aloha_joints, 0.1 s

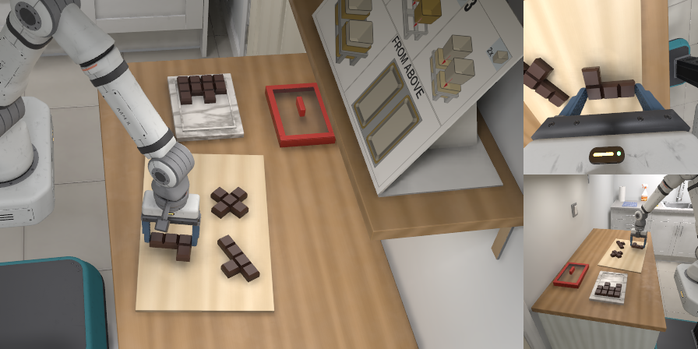R joints 39 23 118 0 39 -116, 415 -285 907, 0 0 -100, -98 22 0, 88. Torso joints 472. Base. Camera 294 -1388 2303, 18 66 -73, 98 -18 8
[0.678, 0.408, 2.055, 0.002, 0.680, -2.033, 0.80, 0.472, 0.000, 0.000, 0.000]

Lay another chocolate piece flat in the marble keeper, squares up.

[0.636, 0.352, 2.055, -0.003, 0.737, -1.766, 0.75, 0.472, 0.000, 0.000, 0.000]
